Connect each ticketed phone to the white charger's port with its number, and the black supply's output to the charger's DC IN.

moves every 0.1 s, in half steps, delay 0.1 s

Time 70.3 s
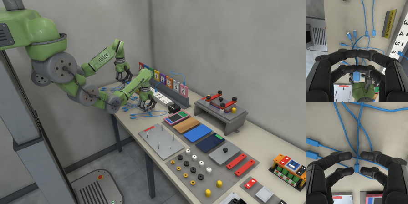C532 R481680515500600500583500556014t518484630i518514630m482514630r482486630e436624452 L445641545505600503576494565000t518506631i518496631m482492631r482507631e378605508

R498520498
R498524498
R498524498i500501500
R500518498
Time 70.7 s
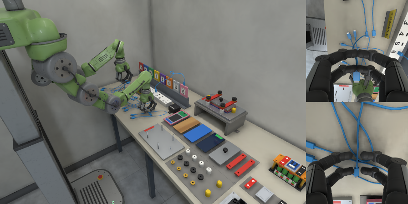C532 R481685515500600500583500556014t518485631i518514631m482515631r482485631e436625452 L445641545505600503576494565000t518506631i518496631m482492631r482507631e378605508

R500510498
hold
hold
hold
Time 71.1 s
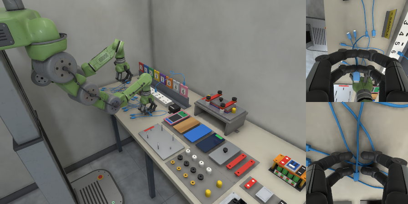C532 R481687515500600500583500556014t518485631i518515631m482515631r482485631e436625452 L444641545505600503576494565000t518506631i518496631m482492631r482507631e378605508

Rt500504500i500496500m500495500r500505500
Rt500505500i500495500
Ri500495500m500495500r500505500
Rt500504500i500495500m500495500r500505500
Rt500503500i500495500m500495500r500505500
